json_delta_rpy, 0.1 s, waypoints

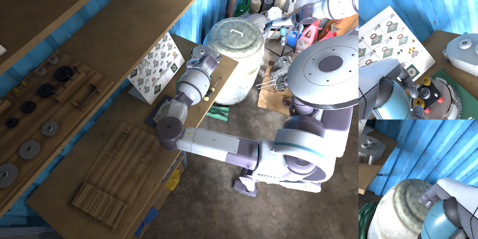R 299 -653 152, -1 0 -100, 94 -35 0, 119, tips 21 -14 152, 30 130 154, 6 130 155. L 658 -204 102, 0 -1 -100, -94 33 0, 8, tips 24 -38 133, 27 -78 136, 9 -54 93. Base. Camera 324 556 1185, 23 -37 -90, -89 -44 -5

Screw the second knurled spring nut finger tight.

{"right": {"position": {"x": 0.1, "y": 0.3, "z": -0.2}, "thumb": {"thumb_x": -0.1, "thumb_y": 0.1, "thumb_z": 0.0}}, "left": {"position": {"x": -2.1, "y": 0.7, "z": -0.3}, "rotation": {"roll": 0.8, "pitch": -0.7, "yaw": 39.8}, "grip": 0.07, "thumb": {"thumb_x": 0.1, "thumb_y": -0.1, "thumb_z": -0.9}, "index": {"index_x": 0.0, "index_y": 1.1, "index_z": 0.0}, "middle": {"middle_x": 0.0, "middle_y": -0.3, "middle_z": -0.3}}, "base": {"forward": 0.0, "left": -0.6, "turn_left": 0.0}}
